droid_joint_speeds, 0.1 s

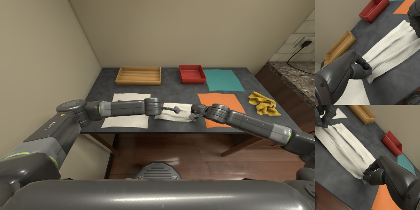R joints 42 61 -68 123 29 -61 59, 405 -222 26, 0 0 -100, 98 17 0, 0, tips 15 39 125, 21 50 125, 6 49 126, -13 47 122, -28 49 109. L joints 62 21 -86 110 27 -85 78, 421 -15 52, 0 0 -100, -98 17 0, 0, tips 15 -41 125, 21 -51 126, 8 -49 126, -13 -47 122, -27 -49 109. Torso joints 368. Base. Head 0 53. Camera 68 -2 593, 60 0 -80, 0 -100 0

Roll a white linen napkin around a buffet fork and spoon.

[0.09, 0.01, 0.05, 0.02, 0.14, -0.07, -0.06, 1.00, 0.000, 0.000, 0.000, 0.000, 0.000, 0.000, 0.000, 0.000, 0.000, 0.000, 0.000, 0.000, 0.000, 0.000, 0.000, 0.02, -0.01, 0.02, -0.02, 0.03, 0.00, -0.03, 1.00, 0.000, 0.000, 0.000, 0.000, 0.000, 0.000, 0.000, 0.000, 0.000, 0.000, 0.000, 0.000, 0.000, 0.000, 0.000, 0.000, 0.000, 0.000, 0.00, 0.00, 0.00]
